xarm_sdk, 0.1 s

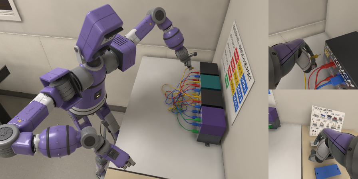R 447 -179 193, 2 34 -94, 100 6 5, 12, tips 17 28 107, 17 66 108, 7 43 74, -10 40 66. L 283 668 112, 39 9 -91, 51 -85 13, 0, tips 18 -36 106, 19 -56 108, 7 -45 63, -10 -43 56. Base. Camera 780 -465 1041, -50 52 -69, 74 67 -3
right.set_servo_cartesian([447.1, -179.3, 193.0, 177.1, -20.0, 94.6])
right.set_gripper_position(103)
right.move_thumb(17.0, 28.1, 106.6)
right.move_index(17.3, 66.2, 108.2)
right.move_middle(6.6, 43.1, 73.7)
right.move_ring(-10.0, 39.9, 66.0)
left.set_servo_cartesian([283.0, 668.4, 112.2, 171.6, -22.5, 34.0])
left.set_gripper_position(0)
left.move_thumb(18.2, -36.5, 105.7)
left.move_index(18.6, -56.0, 107.6)
left.move_middle(6.8, -45.0, 62.7)
left.move_ring(-10.4, -42.6, 56.3)
base.move(0.0, 0.0, 0.0)

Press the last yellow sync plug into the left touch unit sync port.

right.set_servo_cartesian([447.0, -179.4, 193.0, 177.1, -19.9, 94.6])
right.set_gripper_position(108)
right.move_thumb(17.0, 28.0, 106.6)
right.move_index(16.9, 66.3, 108.2)
right.move_middle(6.6, 43.3, 73.6)
right.move_ring(-10.1, 39.9, 66.1)
left.set_servo_cartesian([285.0, 669.9, 110.8, 171.5, -22.5, 33.7])
left.move_thumb(20.8, -57.7, 91.2)
left.move_index(23.7, -35.3, 92.3)
left.move_middle(6.8, -44.4, 63.3)
left.move_ring(-10.4, -41.8, 57.0)
